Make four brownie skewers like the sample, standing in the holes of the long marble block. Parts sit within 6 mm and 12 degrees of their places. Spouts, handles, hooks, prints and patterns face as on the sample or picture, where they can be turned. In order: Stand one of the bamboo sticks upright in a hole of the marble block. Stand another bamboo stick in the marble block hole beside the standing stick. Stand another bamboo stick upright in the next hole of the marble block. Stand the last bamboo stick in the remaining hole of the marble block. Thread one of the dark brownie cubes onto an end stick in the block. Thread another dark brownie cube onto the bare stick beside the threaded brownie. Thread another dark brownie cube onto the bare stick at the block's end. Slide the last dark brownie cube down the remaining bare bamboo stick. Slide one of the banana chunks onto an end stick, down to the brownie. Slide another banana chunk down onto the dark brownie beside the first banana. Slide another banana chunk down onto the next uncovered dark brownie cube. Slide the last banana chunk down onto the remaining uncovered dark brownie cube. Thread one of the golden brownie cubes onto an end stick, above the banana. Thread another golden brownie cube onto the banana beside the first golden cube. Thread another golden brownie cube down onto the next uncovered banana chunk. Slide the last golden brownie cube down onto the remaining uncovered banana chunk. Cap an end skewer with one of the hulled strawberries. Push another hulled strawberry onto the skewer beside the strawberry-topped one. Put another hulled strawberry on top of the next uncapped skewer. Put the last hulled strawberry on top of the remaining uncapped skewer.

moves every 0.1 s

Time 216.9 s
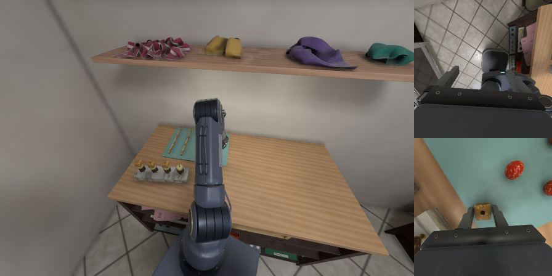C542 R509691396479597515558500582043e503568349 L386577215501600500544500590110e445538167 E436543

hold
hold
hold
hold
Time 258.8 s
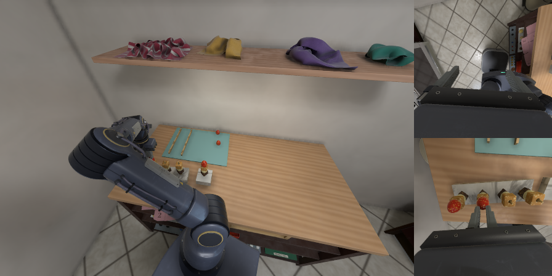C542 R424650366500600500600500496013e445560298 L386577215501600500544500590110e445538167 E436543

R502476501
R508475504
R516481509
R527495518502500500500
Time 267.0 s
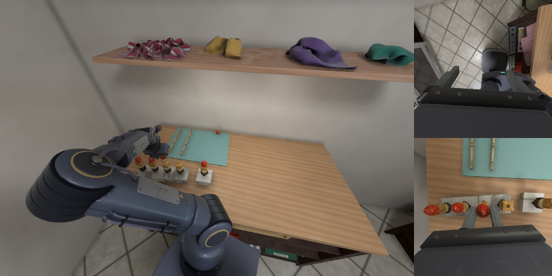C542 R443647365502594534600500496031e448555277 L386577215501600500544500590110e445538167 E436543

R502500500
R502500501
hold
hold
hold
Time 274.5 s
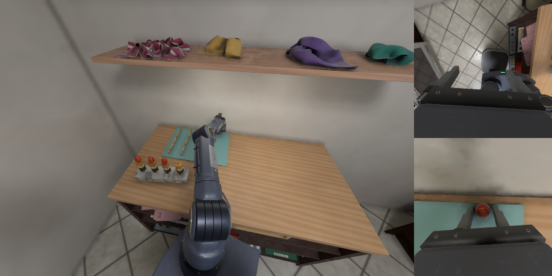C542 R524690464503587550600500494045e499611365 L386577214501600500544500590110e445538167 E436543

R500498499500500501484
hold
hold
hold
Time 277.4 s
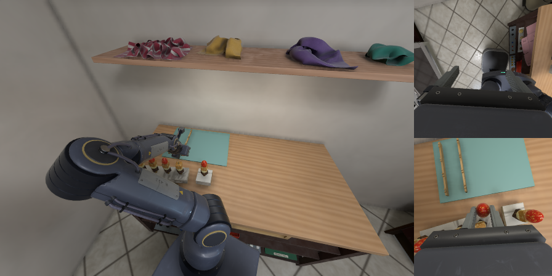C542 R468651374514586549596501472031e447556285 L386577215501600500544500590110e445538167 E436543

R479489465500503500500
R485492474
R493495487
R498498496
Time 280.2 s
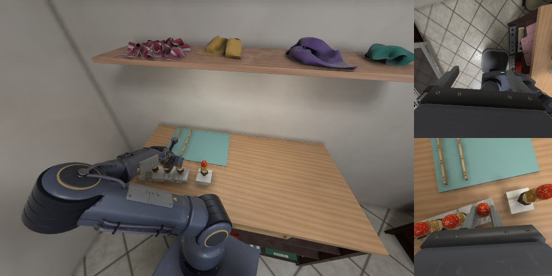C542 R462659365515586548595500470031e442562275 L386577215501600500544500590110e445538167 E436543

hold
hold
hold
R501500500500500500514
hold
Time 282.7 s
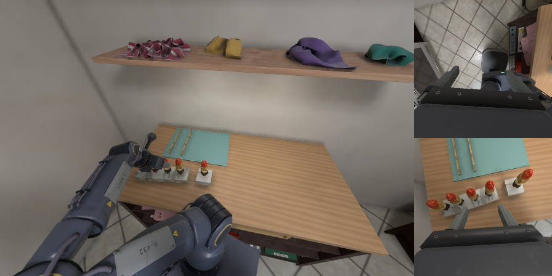C542 R448634345515586548595500470070e449570240 L386577215501600500544500590110e445538167 E436543

hold
hold
hold
hold
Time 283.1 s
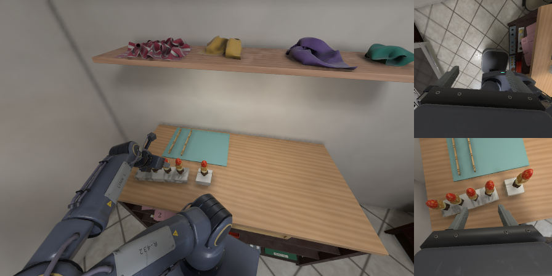C542 R448634345515586548595500470070e449570240 L386577215501600500544500590110e445538167 E436543

done
